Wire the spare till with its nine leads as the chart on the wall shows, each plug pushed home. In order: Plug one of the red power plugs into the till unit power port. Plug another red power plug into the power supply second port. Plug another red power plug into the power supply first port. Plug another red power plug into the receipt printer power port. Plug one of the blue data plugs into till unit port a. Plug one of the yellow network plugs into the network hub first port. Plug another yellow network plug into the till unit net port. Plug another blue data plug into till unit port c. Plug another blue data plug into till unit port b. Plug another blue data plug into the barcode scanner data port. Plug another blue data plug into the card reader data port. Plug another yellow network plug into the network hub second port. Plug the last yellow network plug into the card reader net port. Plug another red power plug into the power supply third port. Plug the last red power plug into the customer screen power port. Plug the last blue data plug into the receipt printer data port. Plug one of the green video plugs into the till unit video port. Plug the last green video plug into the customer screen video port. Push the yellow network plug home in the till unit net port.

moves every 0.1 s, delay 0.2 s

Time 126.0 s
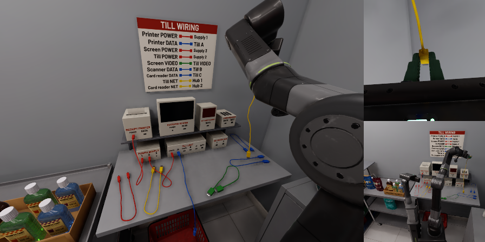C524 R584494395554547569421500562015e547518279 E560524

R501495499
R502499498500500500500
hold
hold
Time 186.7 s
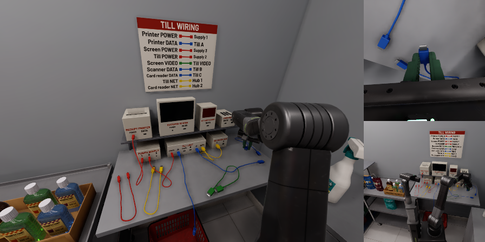C524 R597611401517597519424500565016e558528306 E560524

R490527498500517499500
R491521498501509499500
R495511498501504500500
hold
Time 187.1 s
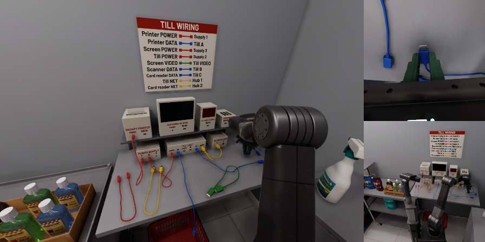C524 R598622401523597512452501588016e557532312 E560524

hold
R500499499500500500500
hold
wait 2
R500499499500500500519
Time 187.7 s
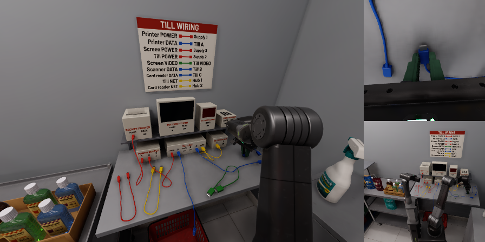C524 R597625400523597512455500589016e557532313 E560524

hold
hold
hold
hold
R498493498500497500500
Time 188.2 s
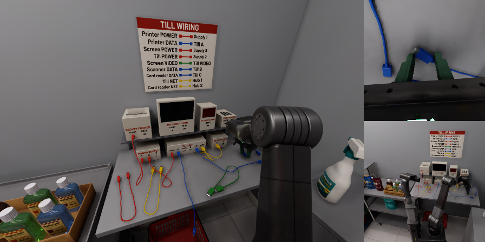C524 R597625400523597511455500590035e557532313 E560524

R496486497500492500500
R495485497501484499500
R496488497502477498500
R497490498502473498500
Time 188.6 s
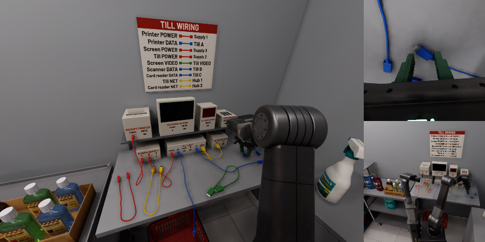C524 R596621400522597514447500585035e557531311 E560524

R497490498502471498500
R498491498502471499500
R499492498502471499500
R500493499503471499500
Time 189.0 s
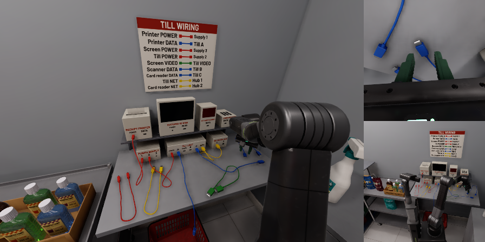C524 R594616400516595526414500552035e557527303 E560524

R500492499503471499500
R500492499503471499500
R501492499503470500500
R502493499502471500500
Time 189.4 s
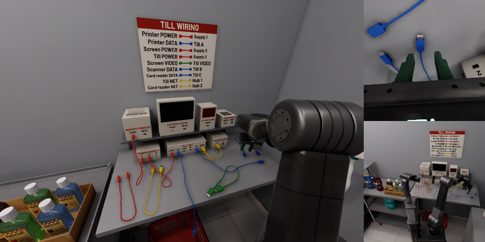C524 R594614399505594534401500515035e558525300 E560524

R502493500502471500500
R502494500503470501500
R504494499503471502500
R505495499502471502500
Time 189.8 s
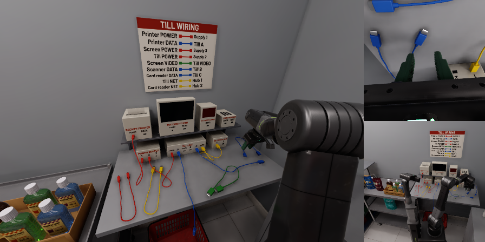C524 R595611400486592536406500465035e563526300 E560524

R505495500502470501500
R505496500503471502500
R506497500502471502500
R507499500502471502500
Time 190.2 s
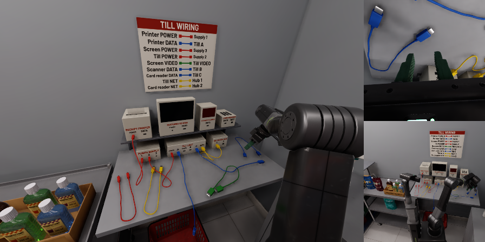C524 R597609400469591529431500428035e569530306 E560524

R506500501502471503500
R507501500501471503500
R506503500501471503500
R506504500501472503500
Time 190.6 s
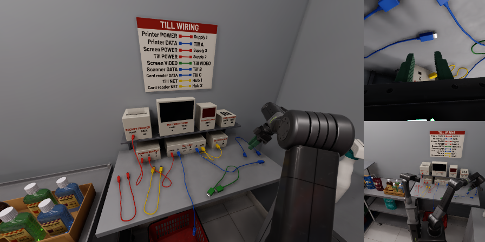C524 R600609401457589516464500407035e574535313 E560524

R505505499500474502500
R504506499500478502500
R502506499500484502500
R501503499500491501500
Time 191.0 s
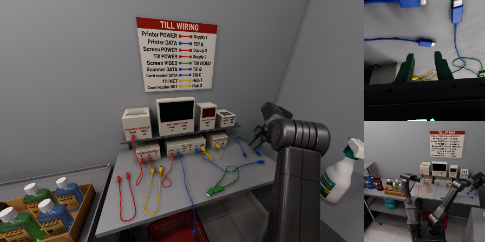C524 R602611401451587497505500400035e580546324 E560524

R499500499
hold
hold
R498499498500507499492
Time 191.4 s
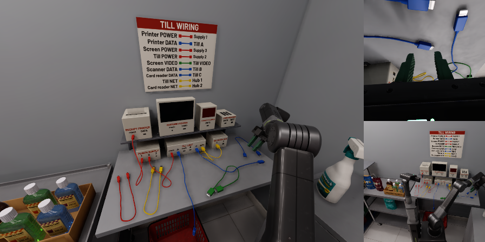C524 R603613401450586491517500401035e581550328 E560524

R497498497500514498500
R496497496501520497500
R496497496500525497500
R497496497500527497500
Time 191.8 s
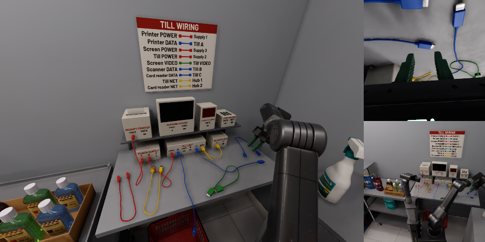C524 R602613401452588501498500400033e579545323 E560524

R498497497500527496500
R497497497499527496500
R497497497498527497500
R497497497498527497500
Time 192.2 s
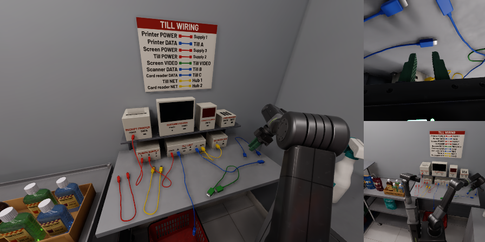C524 R600612400461590519457500410027e574535313 E560524

R497497497498528497500
R497497497498528497500
R498497497497527497500
R497498497497527498500
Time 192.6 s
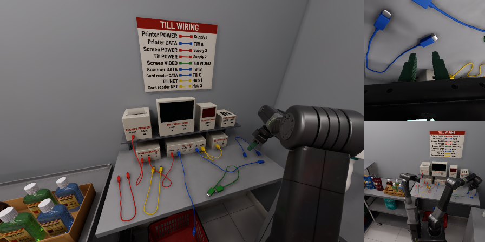C524 R599611399475592529423500436027e568529305 E560524

R497498497497527498500
R497498497497527498500
R497499497497528499500
R497500497497528500500
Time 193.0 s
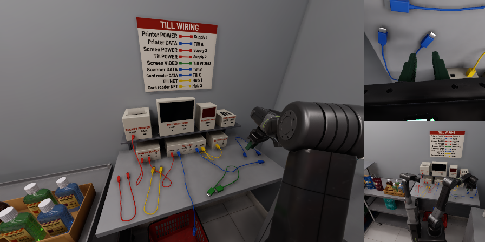C524 R598610399491594532404500472027e563526301 E560524

R496500497496527500500
R496500497496526500500
R496501498497524500500
R497502498498519500500
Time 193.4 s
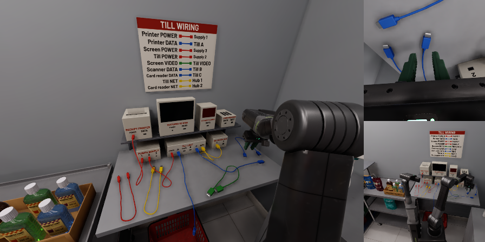C524 R597611398504596528401500514027e560526300 E560524

R498502497499513501500
R499501498499507501500
R499500499500502500500
hold
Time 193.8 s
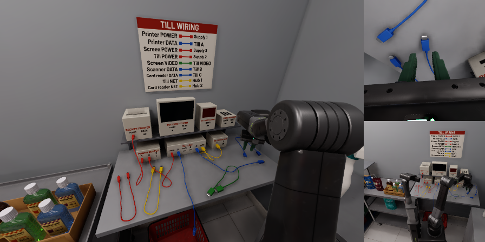C524 R596612398509597524406500534027e558526302 E560524

R500499498
hold
hold
hold
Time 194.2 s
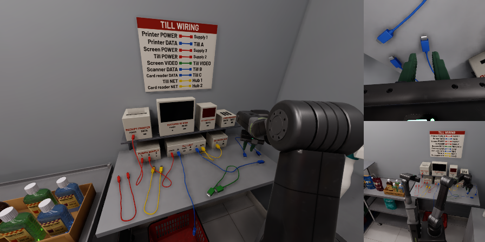C524 R596612397509597524406500534027e558526301 E560524

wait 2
R501509501500499500500
R501518504500497500500
R501522506500497500500
R501522505500498500500
R501518503
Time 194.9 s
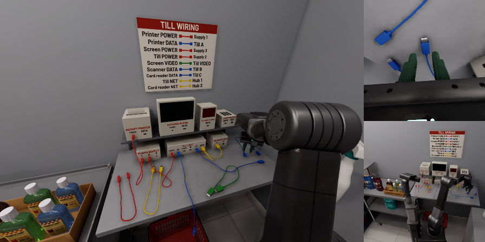C524 R596616399508597524405500532027e559527304 E560524

R501513502
R500507501
hold
hold
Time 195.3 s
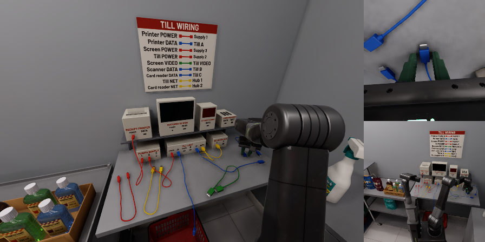C524 R597625401508597524405500531027e560530308 E560524

hold
R500499498500500500473
hold
R500499499
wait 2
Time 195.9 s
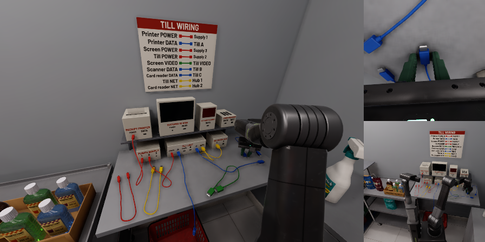C524 R596625401508597524405500531023e560530309 E560524

hold
R499492501500502500500
R497481504500507500500
R496472504500514500500
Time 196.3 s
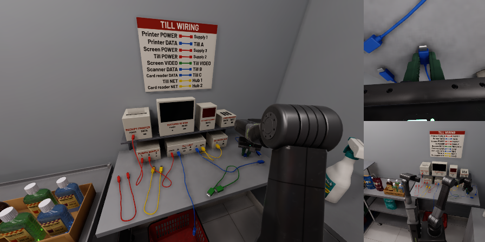C524 R596624401508597524405500532016e560530308 E560524

R498467501500522500500
R503474493501528500500
R509491483500530500500
R509510484500529500500
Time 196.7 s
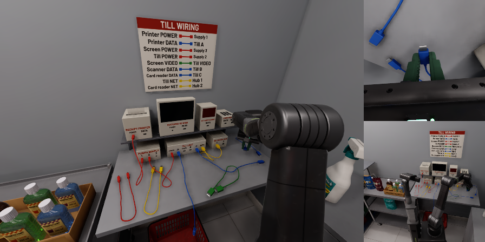C524 R596613402514597521416500555016e558529307 E560524

R503525496500527500500
R497530504500522499500
R495527506500514499500
R497516503500507500500
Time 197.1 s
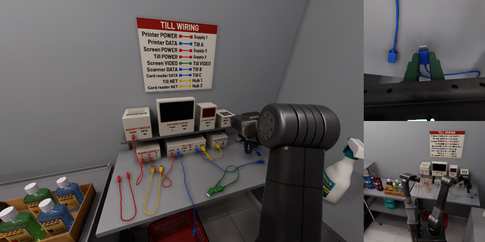C524 R598621399522597513450500586016e557531310 E560524

R499506501
hold
hold
R500499499
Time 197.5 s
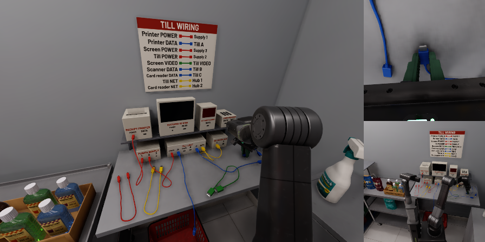C524 R597625400523597511455500589016e557532313 E560524

hold
hold
hold
R500499499500500500519
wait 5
R499496498500499500500
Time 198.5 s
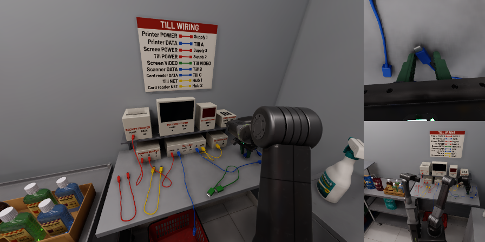C524 R597625400523597511455501589035e557532313 E560524

R497489497501496500500
R495484497501489499500
R496485497501480498500
R497489498502474498500
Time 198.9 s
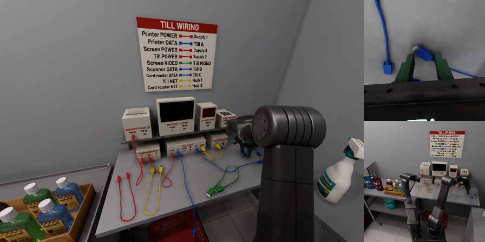C524 R596622400523597513451500587035e557531312 E560524

R497491498502472499500
R498491498502471499500
R499491499503471498500
R499492498503471499500
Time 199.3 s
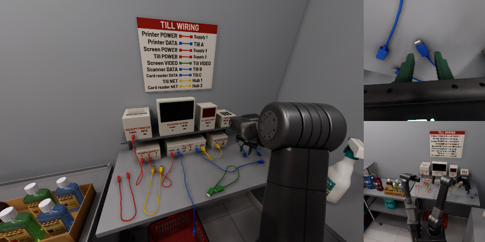C524 R595617399517595525417500556035e557527304 E560524

R499492498502471499500
R500492499503471499500
R500493500503471500500
R501493499503471500500
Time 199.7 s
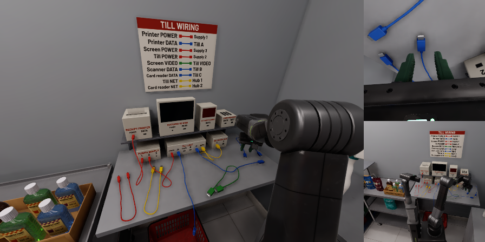C524 R594614399505594534401500515035e559525299 E560524

R502493499503471500500
R503493499503471501500
R503494500502470501500
R504495500502470501500
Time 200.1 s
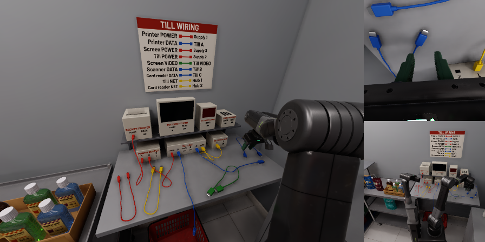C524 R595611400489592537404500471035e562526299 E560524

R505495500502471501500
R506496500503471502500
R506497500502471502500
R506498500502471502500
